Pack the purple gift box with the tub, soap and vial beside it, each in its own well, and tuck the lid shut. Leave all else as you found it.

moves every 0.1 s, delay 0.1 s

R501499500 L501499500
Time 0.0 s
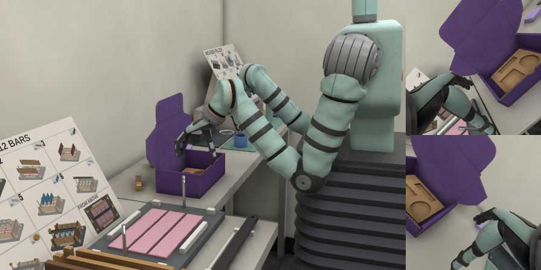C515 R514599638500600500406500534080t513490603i518589604m503590605e593601627 L493598562500600500594500467080t513510603i518411604m503410605e563603529

Lm500501500
Li498500500m500516499
Li497500500m500537488
Li496500500m501547468
Li497500500m502537463
Li498500500m501517472
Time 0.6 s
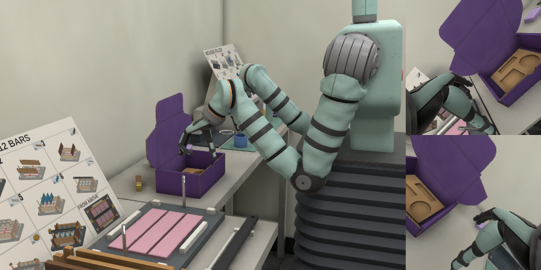C515 R514599638500600500406500534080t513490603i518589604m503590605e593601627 L493599562500600500594500467061t513510603i514411604m505461573e563603529

hold
Lm500502494
Li500501500m500500496
R499498505500498500500e499500510 L498498499500503500500t500494501i500506501e494500493
R496499514500494500500e498499526 L494497497499508501500t500489501i500511501e485499482
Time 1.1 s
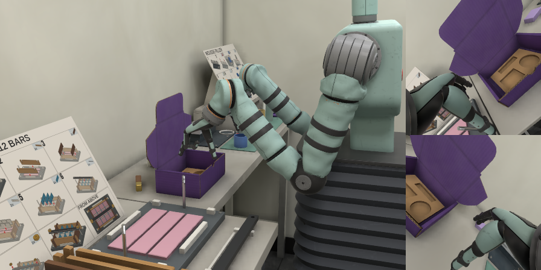C515 R514599639500600500405500532080t513490603i518589604m503590605e593601629 L492598562500600500594500465058t513509604i513413604m505463563e562603527

R492501525500489500500e499496548 L489497495498514501500t500488501i500515501e476496469
R489502535500484501500e502490568 L484497493498520501500t500487500i500514500e468491457
R488503540499482500500e503484565 L480496491498524502500t500488500i500513500e466485452
R488502540499482500500e500483548 L478496490498526502500t500488500i500511500e470483461
R491500533499485501500 L478496489498527502500t500489500i500505500
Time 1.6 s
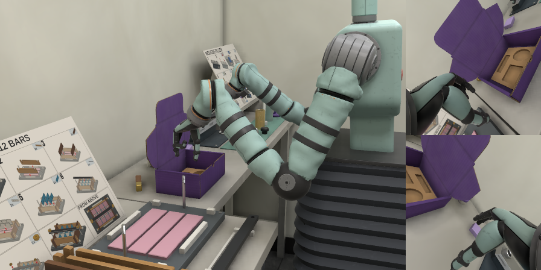C515 R507601660501600500400501501080t513490603i518589604m503590605e593595658 L481597557496600495570499428027t513489605i513435605m505463563e546597507

R494499523500489501500 L478496489499527503500t500496500i500504500
R497498513500494501500 L478497489499527503500t500498500
L478498489499527503500t500501500i499500500e480486494
L478498490499527503500t501489498i501511498m500500499e480486499
R501499500 L478498491500527504500t500498500i500501500m501500500e479484501
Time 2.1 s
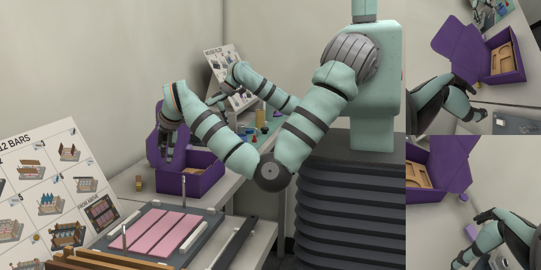C515 R506601664500600500400500493080t513490603i518589604m503590605e592592664 L469597552489599496529500404020t513484604i513439605m505463562e534588501

L479498491500525504500t501490498i501510498m500500499e480483503
L481499493500523504500t499503501i499496501m500500501
L484499495500518503500
L489498496500512502500
L495498498499507502500
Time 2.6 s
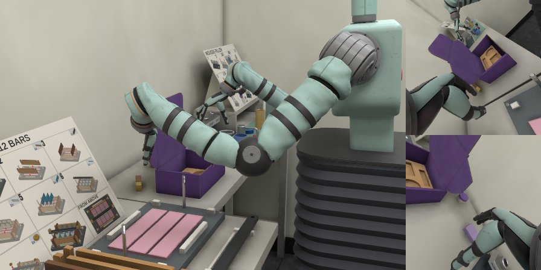C515 R505601664500600500400500493080t513490603i518589604m503590605e593592664 L458597549483599503489501401019t513483605i513439605m505463563e524580502

L499498499499503501500
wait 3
L501499500
hold
R501497500
hold
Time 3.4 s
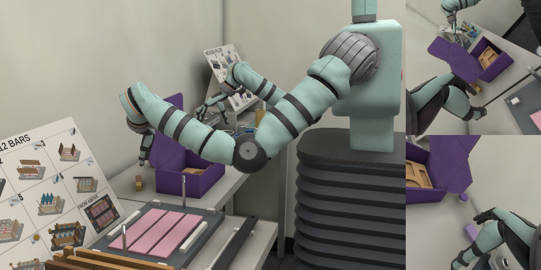C515 R506601664500600500400500493080t513490603i518589604m503590605e592592664 L458597549483598502487500401019t513483605i513439605m505463563e524579503

hold
hold
R501499499 L502498499
R500499497500499500500 L502498497 B500500498
R500498496 L502498495500499500500 B501499496
R499498495500499500500 L503499493500498500500 B502499494
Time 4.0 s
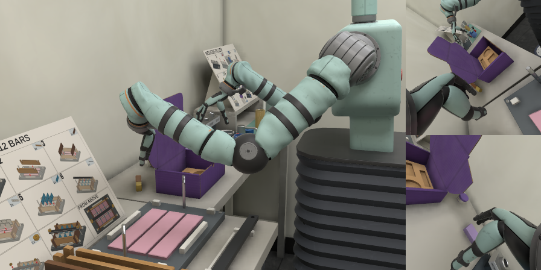C515 R506600664500600500400500493080t513490603i518589604m503590605e592592664 L458597548483598502487500401019t513483605i513439605m505463563e523579502

R497499493500498500500 L504499491500498500500 B502499493
R496499491500498500500 L504499488500498500500 B502499491
R496498490500498501500 L505498486500498500500 B503499489
R495498488500497501500 L506498484500498500500 B503499487
R494499486500497500500 L506499482500497500500 B503498486
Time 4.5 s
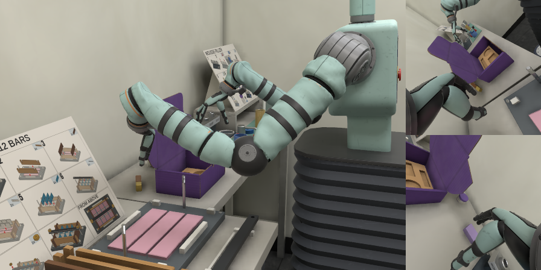C515 R505601664500600500400500493080t513490603i518589604m503590605e592592664 L458597548483598502488500401019t513483605i513439605m505463563e523580501

R495499486500497500500 L507499481500497500500 B504498484
R494498485500497500500 L507498480500497500500e508504489 B504498483
R492498483500496500500 L507499478500496500500 B504497482
R492499482500496500500 L508498476500496500500 B505497481
R493499482500496500500 L509498475500496500500 B505498480
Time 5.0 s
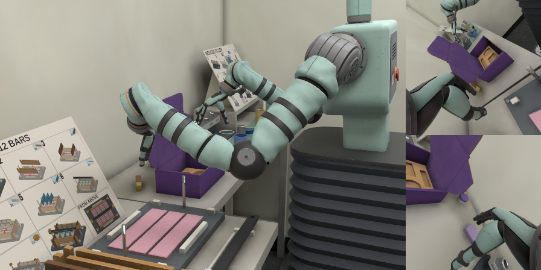C515 R505601664500600500400500493080t513490603i518589604m503590605e592591664 L458597548482598502488500401019t513483605i513439605m505463563e522582500

R492498480500496500500 L509499474500496499500 B505498479
R491498479500496501500 L509498472500496499500 B505497478
R491498479499495501500 L510498472500496500500e513502484 B505497477
R492498480499495500500 L510498473499495500500 B505497477
R491499480500495500500 L510499473499495500500 B506497477
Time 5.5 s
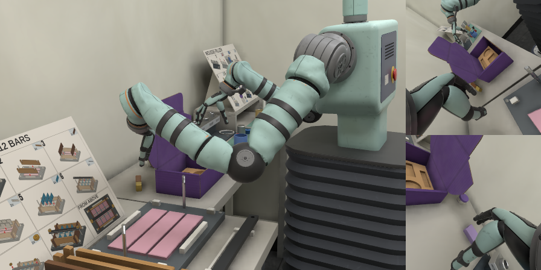C515 R505600664500600500400500493080t513490603i518589604m503590605e593590664 L458597548483598502488500401019t513483605i513439605m505463563e521583499

R491499478500495500500 L510499472500495500500 B506497476
R490498478500496500500e489499489 L509499471500495500500 B506497476
R491498479500496501500 L509498471500496500500 B505497477
R492499479500495501500 L510498472500496500500 B505497477
R492498479500495500500 L511498473500496500500e514501486 B506497478
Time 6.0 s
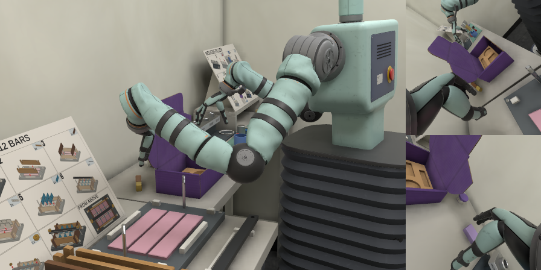C515 R505601664500600500400500493080t513490603i518589604m503590605e594589663 L458597548482598503488501401019t513483605i513439605m505463563e521583499

R492498481499496500500 L509498474500496499500e514501488 B505497478
R491499481499496500500 L508499475499496499500 B505497479
R492498481500496501500 L509498475499496500500 B505497480
R493499482500496501500 L508498476500496500500 B505498481
R494498483500496500500 L508498478500496500500 B504498481
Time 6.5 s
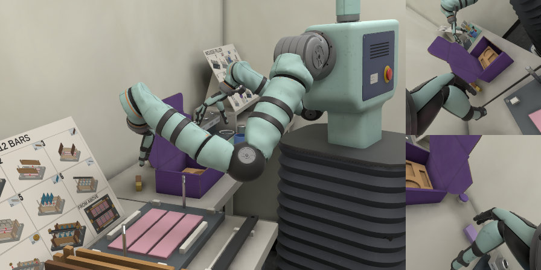C515 R505601664500600500400500493080t513490603i518589604m503590605e594588664 L458597548483598503488501401019t513483605i513439605m505463563e521583500

R494498485500497500500 L507499479500497500500 B504498483
R495499486500497500500 L507498481499497500500e510501493 B504498485
R495499487500497500500 L507498483499497500500 B503498486
R495498489500497501500 L506499486500497500500 B503498487
R497497490500498501500 L505499487 B503499489
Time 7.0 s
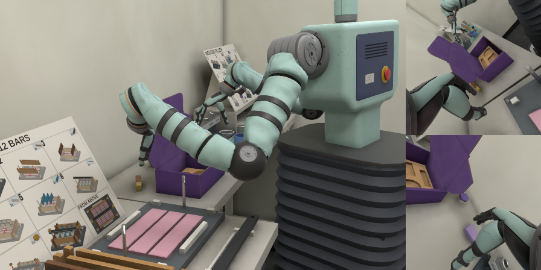C515 R505600664500600500400500493080t513490603i518589604m503590605e595587664 L458597548483598503488500401019t513483605i513439605m505463563e522583502

R497498491500498500500 L504498489500498500500 B502499491
R497499493 L504498490 B502499492
R499499495500499500500 L504498493 B502499494
R500498497 L503498496 B501499496
L502498498500499500500
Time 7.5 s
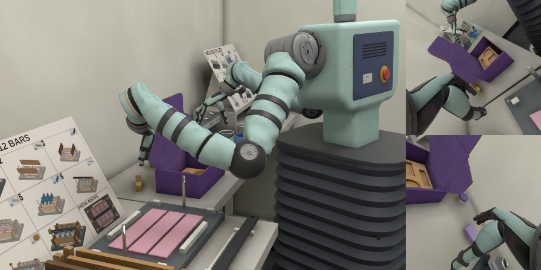C515 R505601664500600500400500493080t513490603i518589604m503590605e595587664 L458597549483598503487500401019t513483605i513439605m505463563e522583503

R502498499
hold
hold
hold
hold
Le500492491
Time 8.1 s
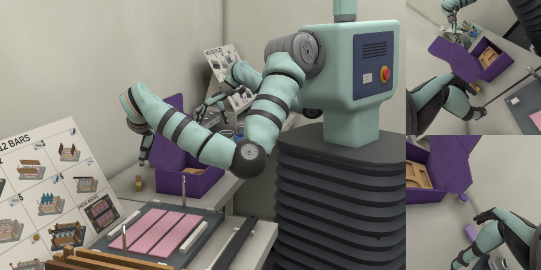C515 R505600664500600500400500493080t513490603i518589604m503590605e595587664 L458597548483598503488501401019t513483605i513439605m505463563e522583503

Le501475475
Le500462466
Le498455467
Le495451472
Le494448477
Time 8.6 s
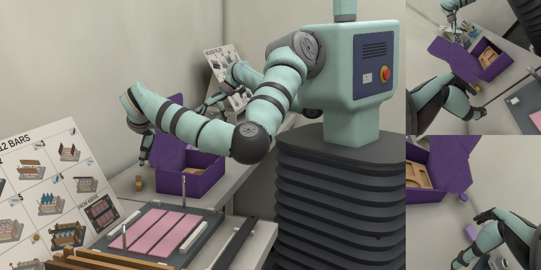C515 R505600664500600500400500493080t513490603i518589604m503590605e595587664 L458597548483599502488500401019t513483605i513439605m505463563e521562487

Le493446482
Le489444489
Le487447496
Re500500500 Le489457501
hold
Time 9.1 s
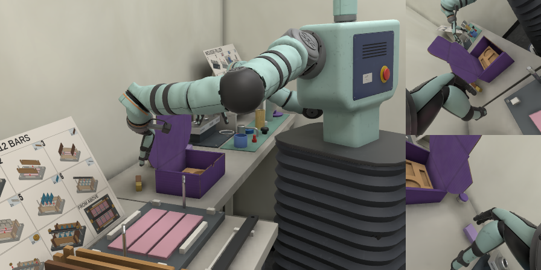C515 R505600664500600500400500493080t513490603i518589604m503590605e595586664 L458597548483599502488500401019t513483605i513439605m505463563e515533482

hold
hold
L494499504500505501500
L485501510500510501500e478502514
L476502516500516502500
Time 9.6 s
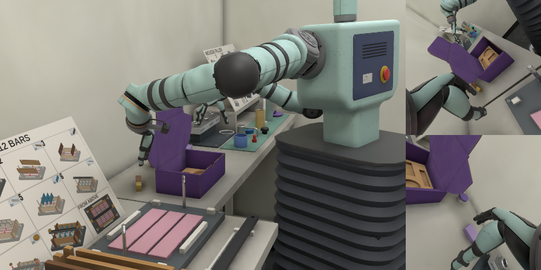C515 R506600664500600500400500493080t513490603i518589604m503590605e595587664 L456597550482598504483501402019t513483605i513439605m505463563e511532486

L470503521500521503500
L473502525500522503500
L481503526500522503500
L490504531501523504500
L498506536501524504500
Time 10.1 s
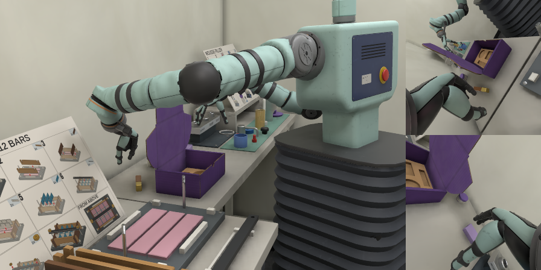C515 R505600664500600500400500493080t513490603i518589604m503590605e595587664 L442601563482598512445500416019t513483605i513439605m505463563e493543503

L504510538501525503500
L508514537502526503500
L509518533503527502500
L508520529503526501500
L507520525503524501500
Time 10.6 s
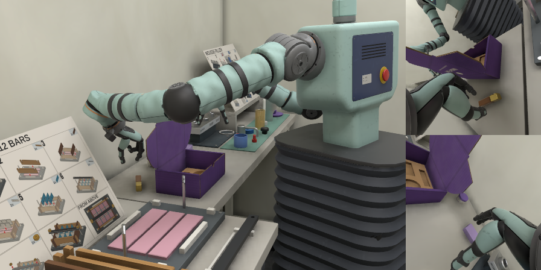C515 R505600664500600500400500493080t513490603i518589604m503590605e595587664 L445610583487596524411499454019t513483605i513439605m505463563e485557523

L506518520503521501500
L505513514502516501500
L504508509501511500500
L502503505500505500500
hold
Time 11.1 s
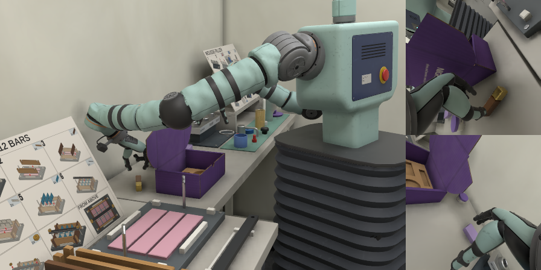C515 R505600664500600500400500493080t513490603i518589604m503590605e595587664 L447618592496595531401501484019t513483605i513439605m505463563e482562537

hold
L502498499
hold
L501499500
L502505500500500501500
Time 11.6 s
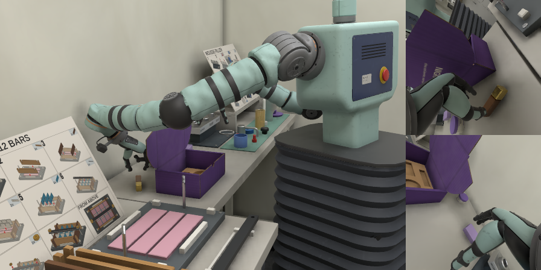C515 R505600664500600500400500493080t513490603i518589604m503590605e595587664 L447618592495595531401500484019t513483605i513439605m505463563e482562536

L503512501
L502516501
L502517500
L502513500
L501508500499501501500
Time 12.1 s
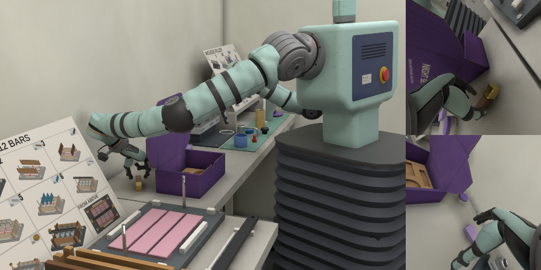C515 R505600664500600500400500493080t513490603i518589604m503590605e595587664 L447627592495595531401500484019t513483605i513439605m505463563e484566540

hold
L502499500
hold
hold
hold
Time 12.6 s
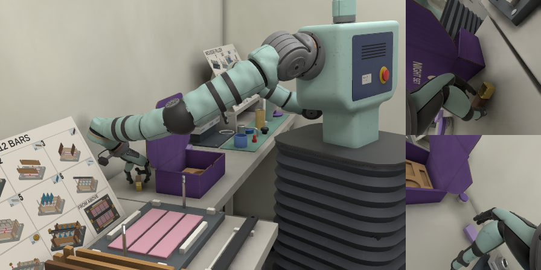C515 R505600664500600500400500493080t513490603i518589604m503590605e595587664 L447629592495595530401499485019t513483605i513439605m505463563e484566540

hold
L502497500
L503496500
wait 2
Lt500497500i500502500
Lt500493500i500506500
hold
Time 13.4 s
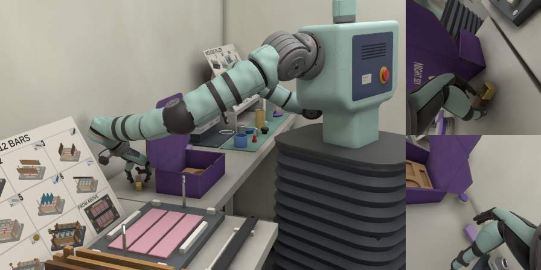C515 R505600664500600500400500493080t513490603i518589604m503590605e595587664 L447628592495595530401499485016t513481605i513441606m505463563e484566540

Lt500494500i500506500
Lt500495500i500506500
Lt500495500i500506500
Lt500494500i500506500
Lt501494498i501506498m500500499
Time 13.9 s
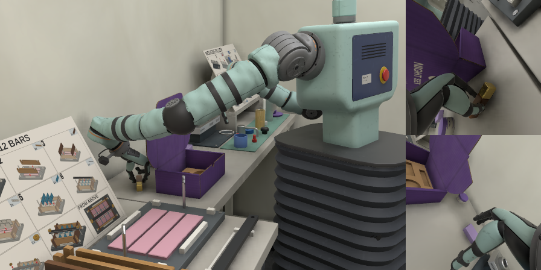C515 R505600664500600500400500493080t513490603i518589604m503590605e595587664 L447628592495595530401499485006t513474605i513447606m505463563e484566540

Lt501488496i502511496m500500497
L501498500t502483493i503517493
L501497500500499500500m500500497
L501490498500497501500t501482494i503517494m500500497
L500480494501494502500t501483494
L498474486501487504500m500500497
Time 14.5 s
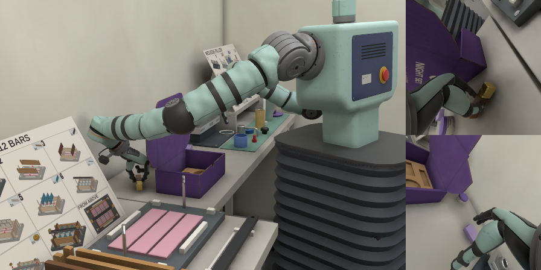C515 R505601664500600500400500493080t513490603i518589604m503590605e595587664 L447625592493595530402498482005t513473604i514448606m505463559e484565535

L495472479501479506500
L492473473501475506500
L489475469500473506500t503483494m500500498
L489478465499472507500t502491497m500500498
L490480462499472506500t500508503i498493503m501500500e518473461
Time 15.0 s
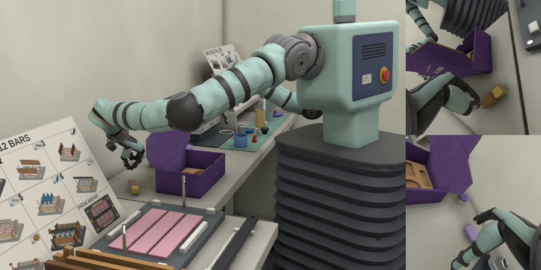C515 R505600664500600500400500493080t513490603i518589604m503590605e595587664 L441612577470593522420487442000t512465602i515457603m505463556e491554510

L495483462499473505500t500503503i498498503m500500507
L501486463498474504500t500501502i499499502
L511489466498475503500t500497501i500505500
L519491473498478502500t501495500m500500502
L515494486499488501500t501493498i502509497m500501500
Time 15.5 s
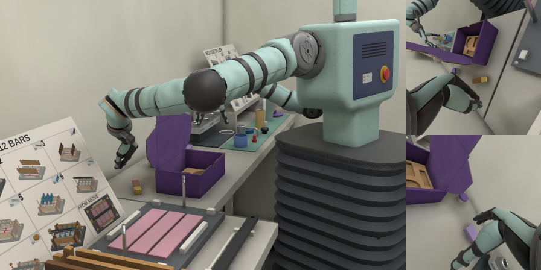C515 R505600664500600500400500493080t513490603i518589604m503590605e595586664 L441604557456590499460479411000t512467605i514455606m505463562e503537492

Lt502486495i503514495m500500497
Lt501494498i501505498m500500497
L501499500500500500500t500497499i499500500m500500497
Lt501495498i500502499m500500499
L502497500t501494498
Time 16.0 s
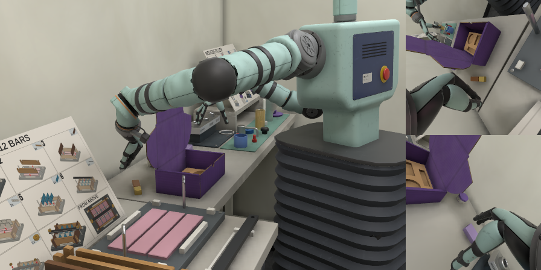C515 R505601664500600500400500493080t513490603i518589604m503590605e595586664 L443604555456590496466479408000t512466605i514457605m505463559e504536490

L499498503500504499500t500499499i500499500m500500501
L495499507501508498500t500510500i499489501m500500502
L491500512502513497500t500518500i498481500m500500503
L489501516501517497500t501518500i499482500m500500503
L491501520501518496500
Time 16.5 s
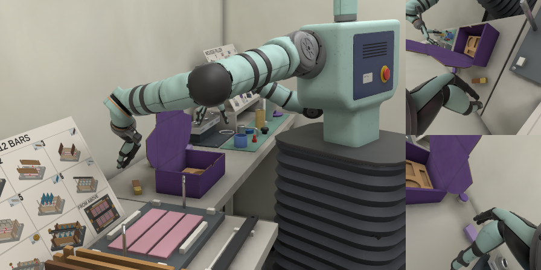C515 R505600664500600500400500493080t513490603i518589604m503590605e595586664 L440604560460592505448482416014t512479605i513442606m505464562e499542497

L496502523501519496500
L502505526501520496500t500502500
L508509529500521496500
L513514530499523496500i500501499
L516519529500524495500t500499500
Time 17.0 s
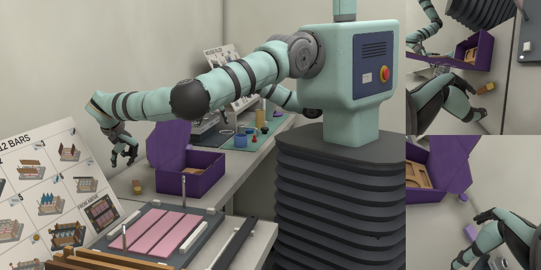C515 R505600664500600500400500493080t513490603i518589604m503590605e595587664 L441610575474594520418489444022t513485604i513437606m505464563e489553513

L514521524500522496500
L511520518499519497500
L507515511499515498500
L505510506500510498500
L503505503500505499500
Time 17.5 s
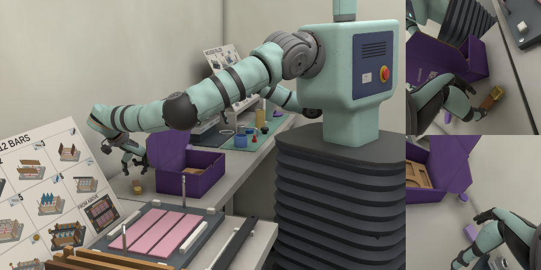C515 R505600664500600500400500493080t513490603i518589604m503590605e595587664 L446620584487596526404494473021t513484604i513438605m505464563e485561528

L502500501
hold
hold
L501504500499500501500
L500511501
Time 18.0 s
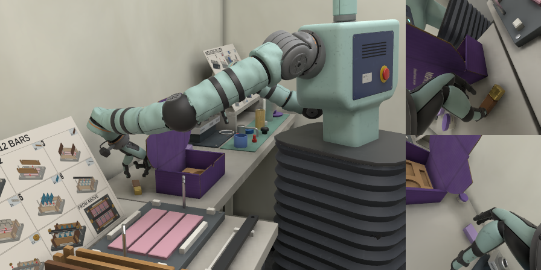C515 R505600664500600500400500493080t513490603i518589604m503590605e595587664 L447621585488596526403495476021t513484604i513438605m505464563e485562529

L500514501
L500514500
L500510500
L500506499
L499502499
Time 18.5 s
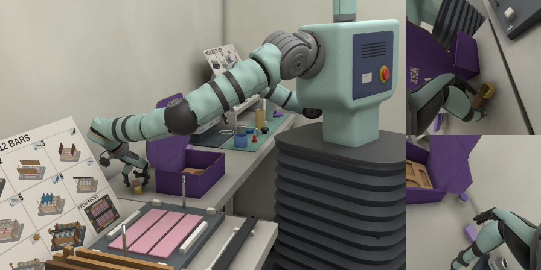C515 R505600664500600500400500493080t513490603i518589604m503590605e595587664 L446630585488596525403494476021t513484604i513438605m505464563e486565533

L498499499
L497496499
L497493499499500501500
L497492499
L497492499500501502500
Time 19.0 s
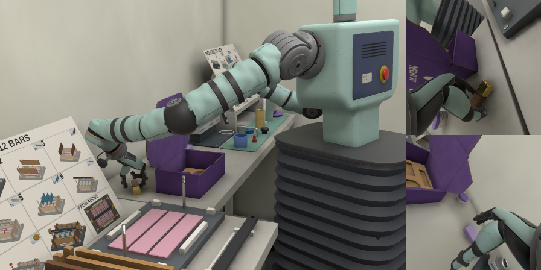C515 R505600664500600500400500493080t513490603i518589604m503590605e595587664 L443628584487596525403493476021t513484604i513438605m505464563e485564534

L497493499
L497493498500500501500
L496494498
L495494499499500501500
L496494499499500502500
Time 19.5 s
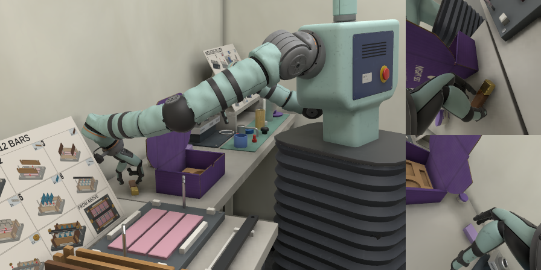C515 R505600664500600500400500493080t513490603i518589604m503590605e595587664 L441626584486596525403492476021t513484604i513438605m505464563e484563535

L496494498
L498494499501500500500
L502493500503500498500
L506492500504500495500
L509492501504500494500
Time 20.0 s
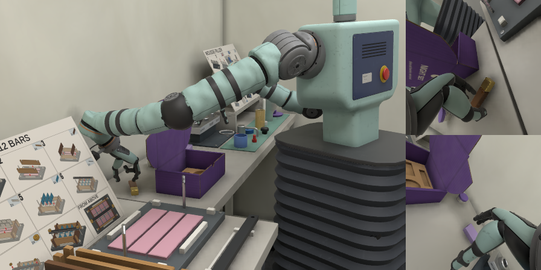C515 R505600664500600500400500493080t513490603i518589604m503590605e595587664 L440623583488595528403495476021t513484604i513438605m505464563e483562535

L507494501502500496500
hold
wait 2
Lt500501501i500498501
Lt500506501i500492501m499499509
Lt500516501i502483501m499488529
